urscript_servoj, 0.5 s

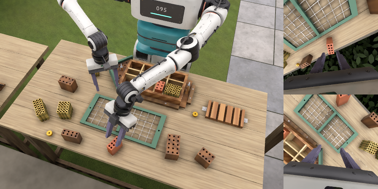R joints 122 36 -126 107 -71 62 26, 463 -159 124, 9 7 -99, 56 -83 -1, 82. L joints 93 -11 -105 26 100 -63 14, 699 -32 107, 36 -15 -92, 39 92 0, 48. Torso joints 390. Base. Camera 1034 201 1029, -53 -17 -83, -32 95 1
servoj([2.1338, 0.6206, -2.2042, 1.8624, -1.2372, 1.0899, 0.4464]) # right
rq_move(91) # right
servoj([1.6179, -0.1849, -1.8327, 0.4503, 1.7414, -1.1072, 0.2444]) # left
rq_move(160) # left
set_torso([0.390])
set_base([0.000, 0.000, 0.0000])

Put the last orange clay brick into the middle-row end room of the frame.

servoj([2.0558, 0.6505, -2.1801, 1.6343, -1.2532, 1.2137, 0.8765]) # right
servoj([1.6165, -0.1840, -1.8339, 0.4515, 1.7382, -1.1020, 0.2440]) # left
set_base([0.000, 0.000, -0.0001])
